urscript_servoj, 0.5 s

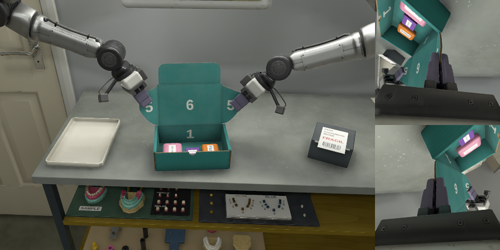R joints 13 55 -85 120 37 -27 1, 157 -128 145, -2 66 -75, -91 31 29, 2. L joints 24 59 -100 128 19 -38 32, 137 162 161, -1 -50 -87, 83 48 -29, 2. Torso joints 725. Base. Camera -781 -22 704, 82 5 -57, 5 -100 0
servoj([0.2276, 0.9596, -1.4801, 2.0931, 0.6406, -0.4758, 0.0171]) # right
rq_move(249) # right
servoj([0.4194, 1.0274, -1.7447, 2.2325, 0.3236, -0.6698, 0.5557]) # left
rq_move(249) # left
set_torso([0.725])
set_base([0.000, 0.000, 0.0000])

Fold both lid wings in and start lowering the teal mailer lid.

servoj([-0.2791, 0.8528, -1.0719, 2.1795, -0.0031, -0.6515, 0.4729]) # right
rq_move(255) # right
servoj([0.1147, 0.9588, -1.5601, 2.3019, -0.1157, -0.9760, 0.9992]) # left
rq_move(255) # left
set_base([0.000, 0.000, -0.0002])
